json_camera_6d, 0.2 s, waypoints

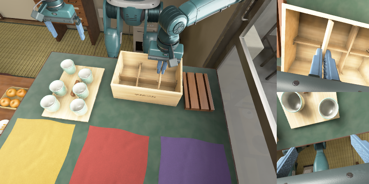R -294 -240 623, -2 52 85, -99 -12 5, 110. L 89 -86 585, -2 52 85, -99 -14 6, 5. Base. Camera 1342, 2 -52 -85
{"right": {"position": [-0.294, -0.240, 0.623], "rotation": [-0.123, 0.846, -0.519, -0.992, -0.115, 0.046], "gripper": 0.110}, "left": {"position": [0.089, -0.086, 0.585], "rotation": [-0.152, 0.840, -0.521, -0.988, -0.142, 0.060], "gripper": 0.005}, "base": [0.000, 0.000, 0.000]}

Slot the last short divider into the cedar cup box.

{"right": {"position": [-0.294, -0.240, 0.623], "rotation": [-0.123, 0.846, -0.519, -0.992, -0.116, 0.047], "gripper": 0.110}, "left": {"position": [0.087, -0.077, 0.599], "rotation": [-0.152, 0.839, -0.522, -0.988, -0.137, 0.067], "gripper": 0.000}, "base": [0.000, 0.001, 0.000]}
